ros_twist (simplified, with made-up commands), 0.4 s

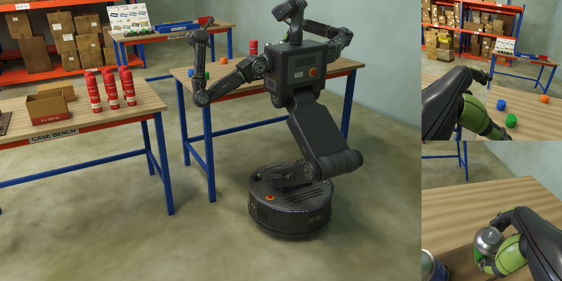R 563 -273 938, 30 35 -89, 75 -66 -1, 46, tips 16 14 124, 24 75 125, 6 75 125, -11 43 56, -22 42 51. L 336 395 1094, 60 -56 -57, -80 -49 -36, 96, tips 15 12 123, 23 -106 124, 6 -106 125, -10 -40 66, -21 -39 59. Base. Camera -1461 1031 1472, 83 -30 -46, -37 -93 -6

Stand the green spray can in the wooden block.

right_twist: {linear: {x: 0.000, y: 0.000, z: 0.000}, angular: {x: 0.00, y: 0.00, z: 0.00}}
right_gripper: {position: 0.067}
right_thumb: {thumb_x: 0.000, thumb_y: -0.043, thumb_z: 0.002}
right_index: {index_x: 0.001, index_y: 0.042, index_z: 0.001}
right_middle: {middle_x: 0.000, middle_y: 0.041, middle_z: 0.002}
right_ring: {ring_x: 0.001, ring_y: -0.005, ring_z: 0.006}
right_little: {little_x: 0.000, little_y: -0.004, little_z: 0.003}
left_twist: {linear: {x: 0.000, y: 0.000, z: 0.000}, angular: {x: 0.00, y: 0.00, z: 0.00}}
left_gripper: {position: 0.096}
left_thumb: {thumb_x: 0.000, thumb_y: 0.000, thumb_z: 0.000}
left_index: {index_x: 0.000, index_y: 0.000, index_z: 0.000}
left_middle: {middle_x: 0.000, middle_y: 0.000, middle_z: 0.000}
left_ring: {ring_x: 0.000, ring_y: 0.000, ring_z: 0.000}
left_little: {little_x: 0.000, little_y: 0.000, little_z: 0.000}
cmd_vel: {linear: {x: 0.000, y: 0.000}, angular: {z: 0.000}}
